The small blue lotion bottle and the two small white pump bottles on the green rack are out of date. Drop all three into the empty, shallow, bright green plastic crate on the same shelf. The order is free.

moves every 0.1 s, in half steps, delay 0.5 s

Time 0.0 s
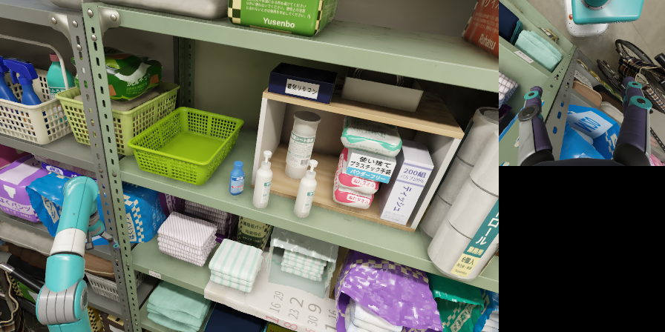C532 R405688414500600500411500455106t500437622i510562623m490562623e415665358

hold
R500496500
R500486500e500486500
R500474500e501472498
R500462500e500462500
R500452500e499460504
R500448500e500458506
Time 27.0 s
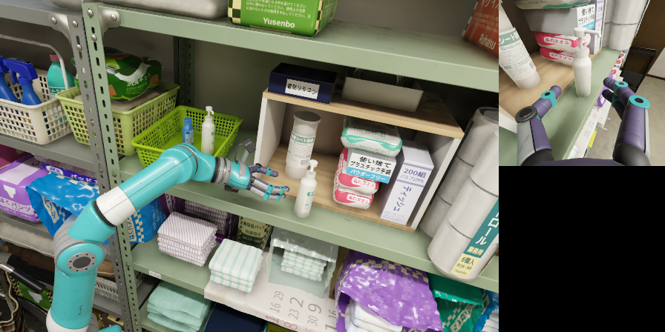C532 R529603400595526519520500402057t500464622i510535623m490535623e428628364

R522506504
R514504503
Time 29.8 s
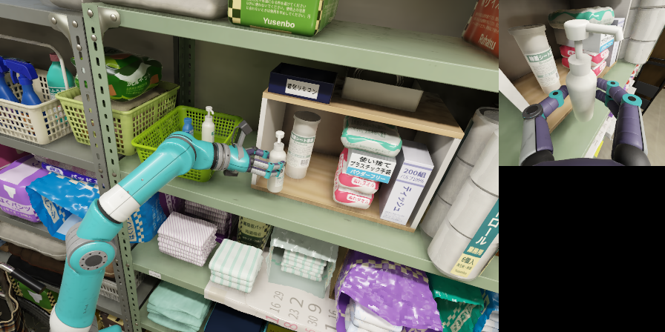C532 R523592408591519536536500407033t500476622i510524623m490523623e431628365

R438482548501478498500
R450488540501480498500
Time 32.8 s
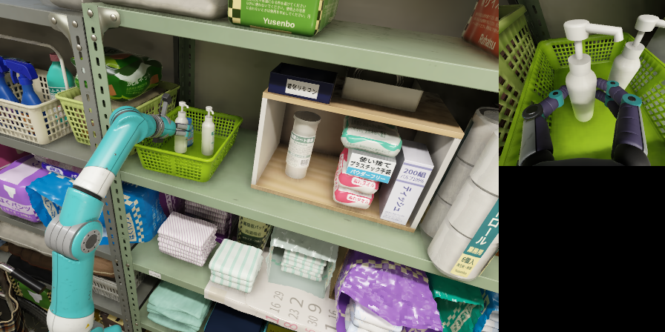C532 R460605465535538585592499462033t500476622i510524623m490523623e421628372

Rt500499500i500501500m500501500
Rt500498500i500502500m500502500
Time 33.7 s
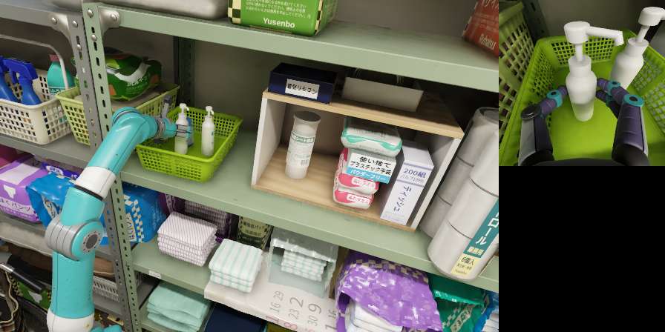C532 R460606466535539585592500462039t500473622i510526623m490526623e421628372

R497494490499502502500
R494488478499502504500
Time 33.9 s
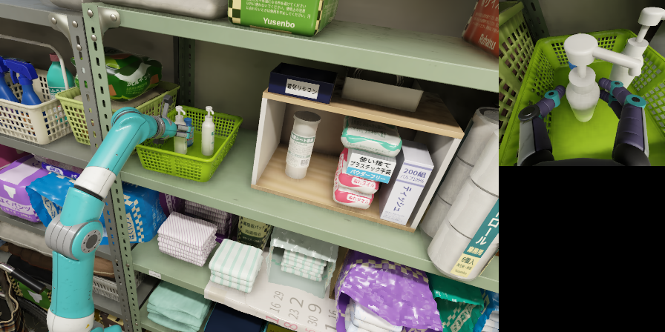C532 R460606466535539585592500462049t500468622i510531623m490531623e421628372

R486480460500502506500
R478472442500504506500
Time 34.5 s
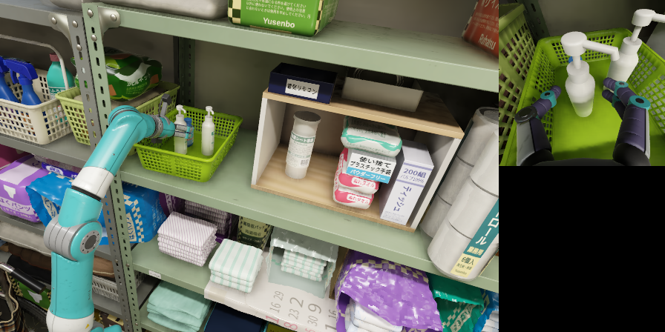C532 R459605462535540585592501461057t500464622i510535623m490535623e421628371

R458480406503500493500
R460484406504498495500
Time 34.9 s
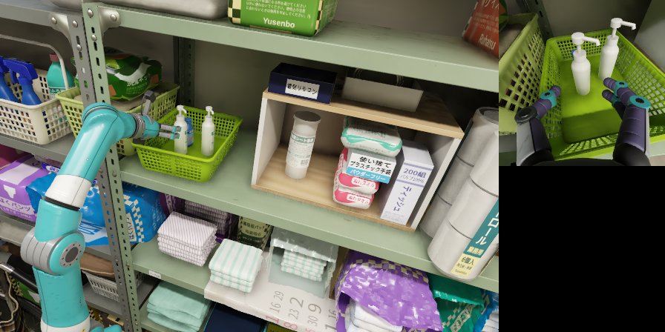C532 R452597446537539584591502459057t500464622i510535623m490535623e417626361

R472494431507498499500
R477496445507498499500
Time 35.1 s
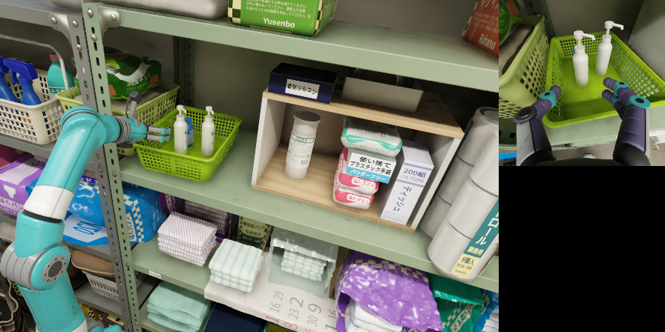C532 R448595436538536585591500459057t500464622i510535623m490535623e413626352

R485498466505498498500
R494500483
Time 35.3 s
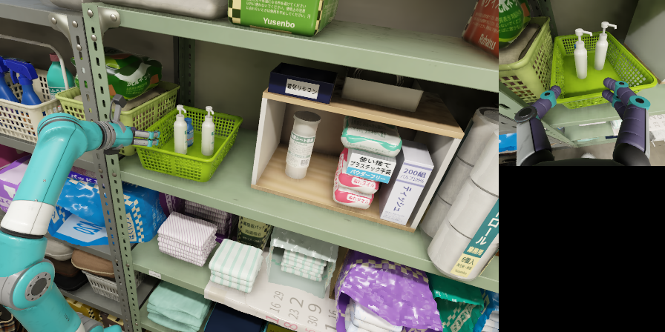C532 R443593425538534586592499460057t500464622i510535623m490535623e411628343

hold
R500500500500500500500
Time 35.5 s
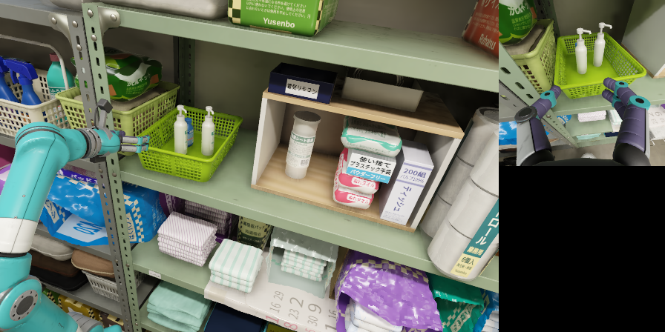C532 R440592416538530587592500461057t500464622i510535623m490535623e409630335

hold
hold
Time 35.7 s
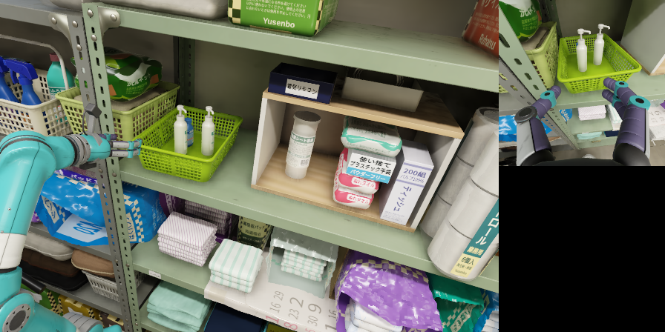C532 R437592411537528589592500461057t500464622i510535623m490535623e408632329

hold
hold
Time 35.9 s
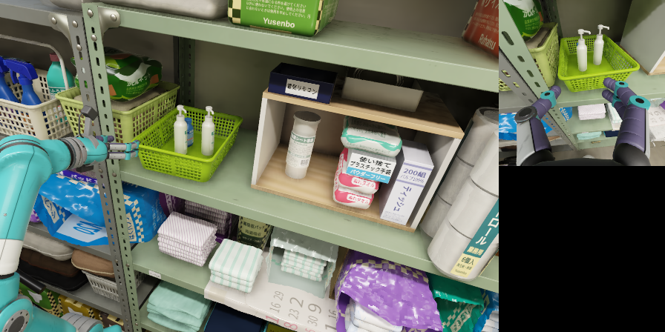C532 R437592410537527589592500462057t500464622i510535623m490535623e409633327

hold
hold
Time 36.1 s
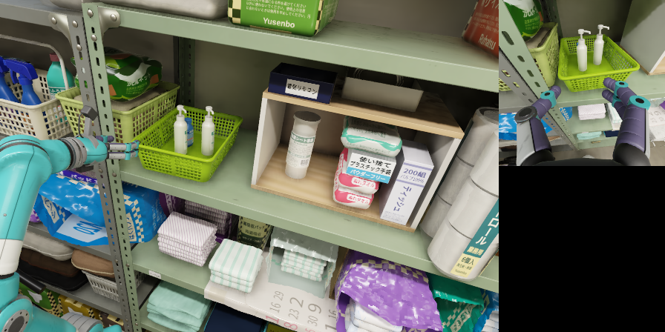C532 R437592410537527589592500462057t500464622i510535623m490535623e408633327

hold
hold
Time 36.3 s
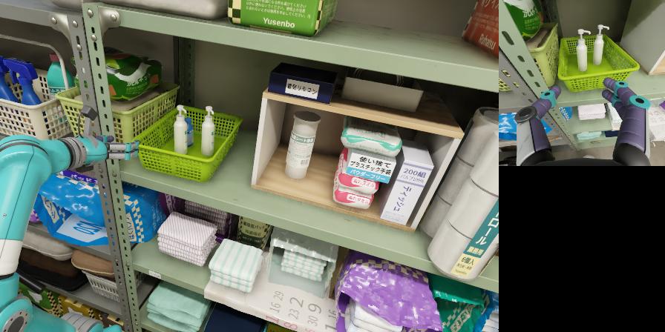C532 R437592410537527589592500462057t500464622i510535623m490535623e408633327

hold
hold
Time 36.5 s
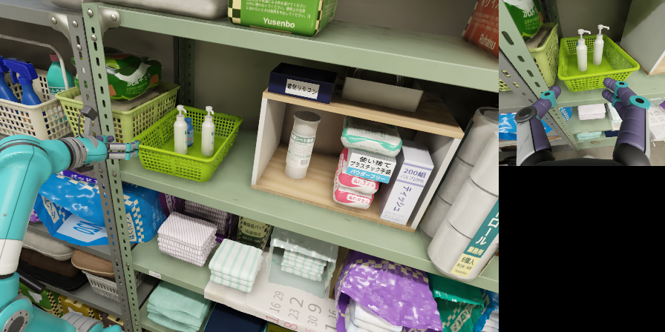C532 R437592410537527589592500462057t500464622i510535623m490535623e408633327

hold
hold
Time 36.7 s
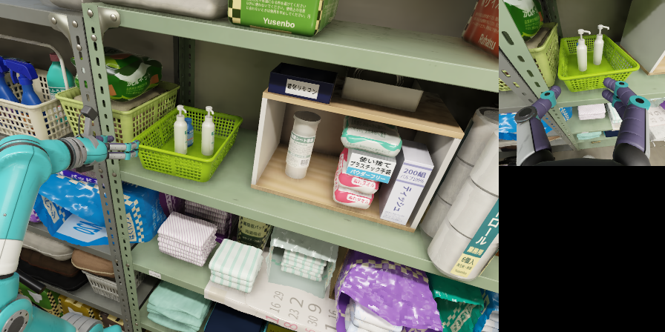C532 R437592410537527589592500462057t500464622i510535623m490535623e408633327

done
